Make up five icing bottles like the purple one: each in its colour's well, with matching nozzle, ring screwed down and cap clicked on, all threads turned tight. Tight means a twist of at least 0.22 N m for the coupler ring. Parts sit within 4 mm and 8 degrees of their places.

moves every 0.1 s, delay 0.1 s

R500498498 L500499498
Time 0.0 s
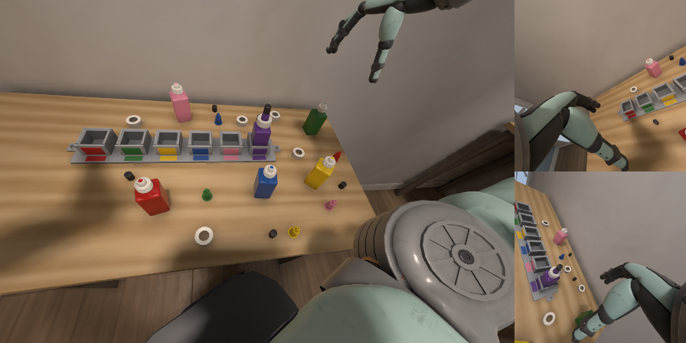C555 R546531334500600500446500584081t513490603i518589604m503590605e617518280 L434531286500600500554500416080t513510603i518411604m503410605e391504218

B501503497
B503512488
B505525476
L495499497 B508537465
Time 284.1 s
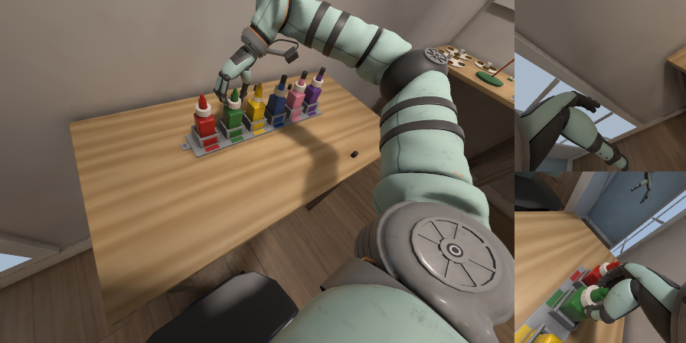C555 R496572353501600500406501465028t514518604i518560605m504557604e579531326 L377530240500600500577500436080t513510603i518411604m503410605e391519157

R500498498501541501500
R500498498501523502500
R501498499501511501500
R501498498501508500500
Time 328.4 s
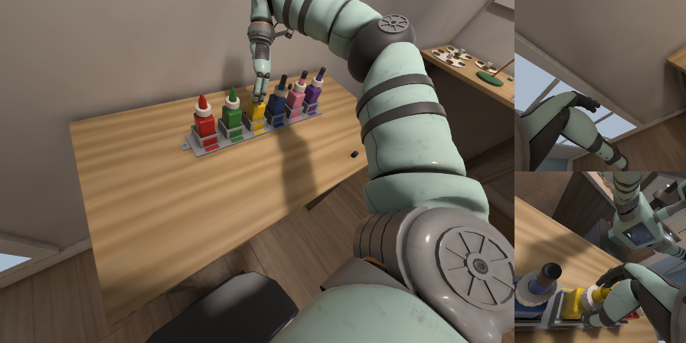C555 R511572363499600499522499402047t513510604i518569605m503569605e550523330 L377530240500600500577500436080t513510603i518411604m503410605e391519158

R502498499502448499500
R503498499502447499500
R503498499501448499500
R502498499501448499500
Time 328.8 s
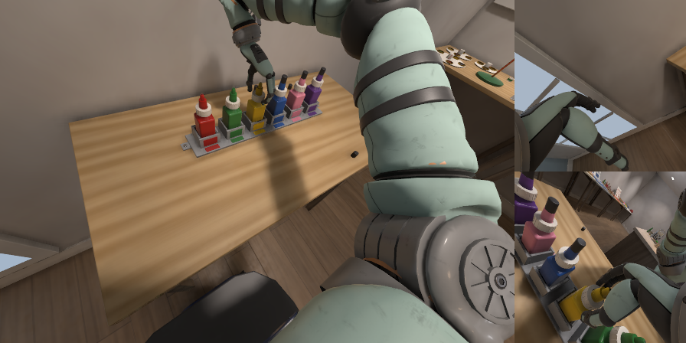C555 R512572363499600500585500447047t513510604i518569605m503569605e544513326 L377530240500600500577500436080t513510603i518411604m503410605e391519158

R501499499500448499500
R501499500500449500500
R501498500500449500500
R501498499500449500500
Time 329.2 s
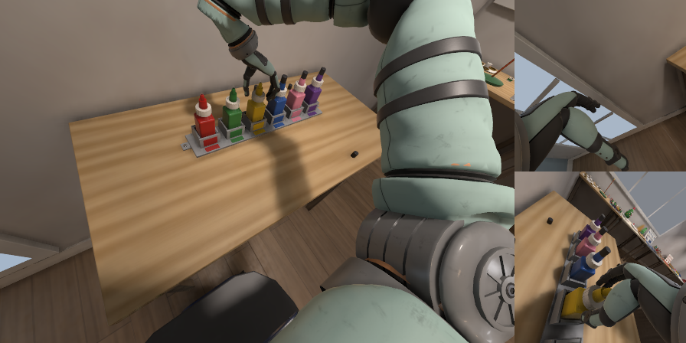C555 R512572363500600500597500524047t513510604i518569605m503569605e552507324 L377530240500600500577500436080t513510603i518411604m503410605e391519158

R502499499500450501500
R502499499500450501500
R501498499500449500500
R501498499500450500500
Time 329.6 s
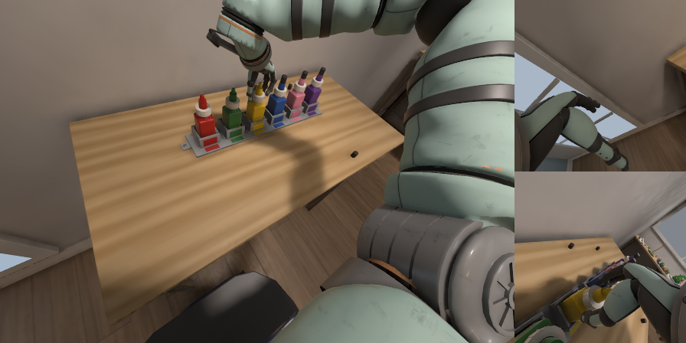C555 R512572363501600500551500586047t513510604i518569605m503569605e568506321 L377530240500600500577500436080t513510603i518411604m503410605e391519158

R501499499500450501500
R502499500500449501500t500502500i500499500
R502498500500449501500t500509500i500495500m500498500
R502499500499449501500t500503500i500498500
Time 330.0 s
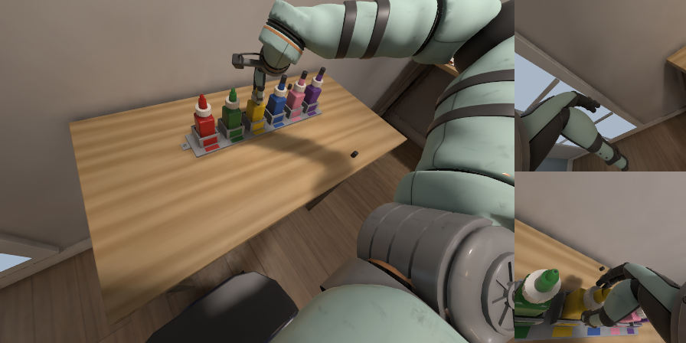C555 R512572363501600500475500597044t513512604i518567605m503569605e587513316 L377530240500600500577500436080t513510603i518411604m503410605e391519158

R502499500499449501500t500506500i500496500m500497500
R501498501500462501500t500498500i500501500
R501498501500483501500i500501500
hold
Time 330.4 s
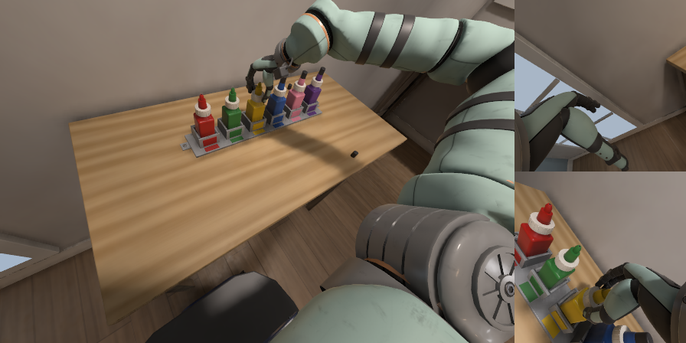C555 R512572363500600501429500570038t513515604i518565605m503566605e593517313 L377530240500600500577500436080t513510603i518411604m503410605e390519158

hold
Rt500505500i500495500m500495500
Rt500505500
Rt500505500i500495500m500495500
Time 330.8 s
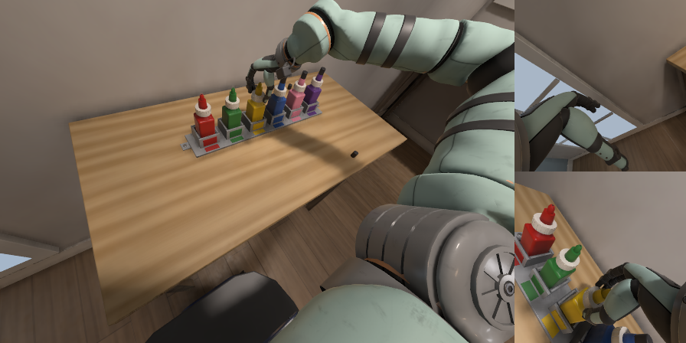C555 R512572363500600500428500570034t513516605i518563605m503563605e594517313 L377530240500600500577500436080t513510603i518411604m503410605e390519158

Rt500504500i500495500m500495500
Rt500499500i500499500m501500500
Rt501511498i499493499m500497499
Rt502524493i499485496m500493498
Rt503532488i499479493m500490496
R501498499500510500500m501490496
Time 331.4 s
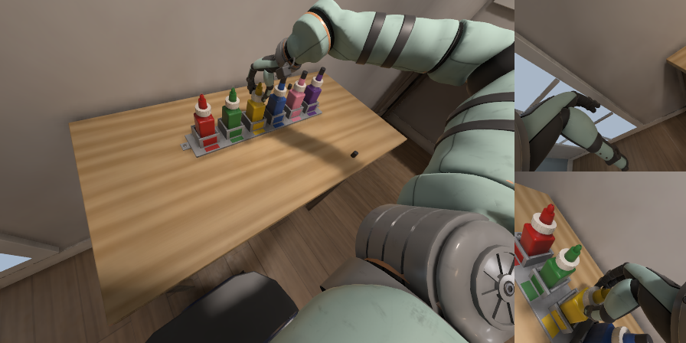C555 R512572363500600500429500570029t513519604i518561606m503561605e594517313 L377530240500600500577500436080t513510603i518411604m503410605e391519158

R500498499500529500500t503530488i499478492m501488496
R500499498500542500500t503527490i499480494m501489497e481488508
R500498499500546500500t503529489i499479493m501488496
R500498499500546500500t504530488
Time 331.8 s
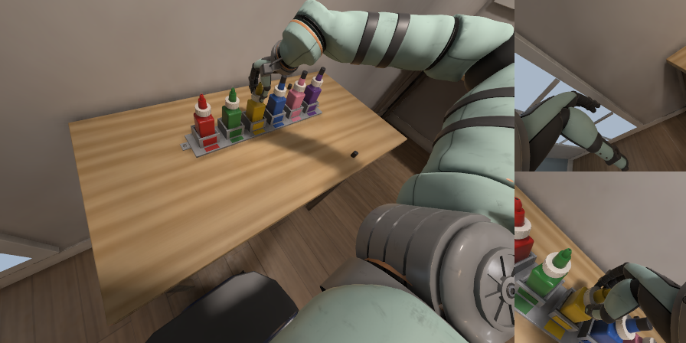C555 R512572363500600500467500595027t512520604i519560605m503560605e587513315 L377530240500600500577500436080t513510603i518411604m503410605e390519158

R500499499500546500500i498479493
R501498499500546499500
R501498499500547499500
R500499498500547500500
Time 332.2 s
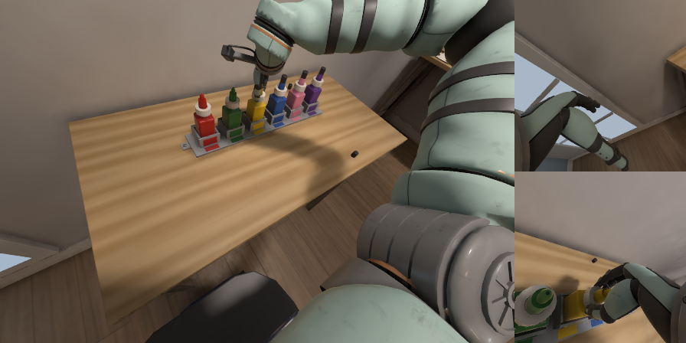C555 R512572363500600500536500593027t512520604i518560605m504560605e571508320 L377530240500600500577500436080t513510603i518411604m503410605e391519158

R500499498500547500500
R500498498499540499500
R500498498499527499500
R501499498500519500500t504528490i499481494m500489497
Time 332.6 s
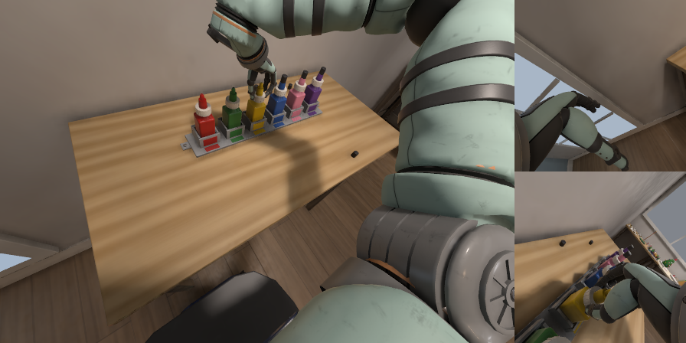C555 R512572363500600500584500554027t512520604i518560605m504561605e558506323 L377530240500600500577500436080t513510603i518411604m503410605e391519158

R501499498500517500500t505530488i499479493m500487496
R501499498500517500500t506530488i498479493
R501499498500517500500t508530488
R501499498500517501500
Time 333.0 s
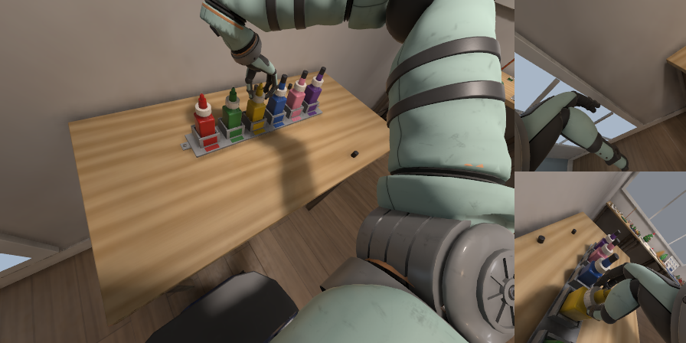C555 R512572362500600501595499530027t509520604i520559605m503561605e553507324 L377530240500600500577500436080t513510603i518411604m503410605e391519158

R501499498500517501500
R501499497499518500500t511530488
R501499497499518500500
R500499497500514501500t514531488
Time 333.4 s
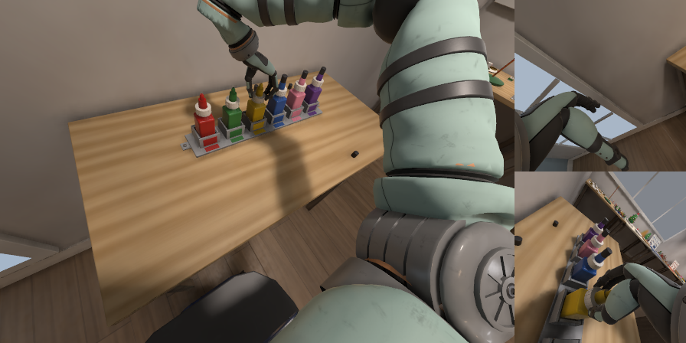C555 R512572362501600500600499505027t506520604i519559605m503561605e549508324 L377530240500600500577500436080t513510603i518411604m503410605e391519157

R500499498500507501500
Rt516531488
hold
Rt517531487
Rt510517496i498489497m500493498
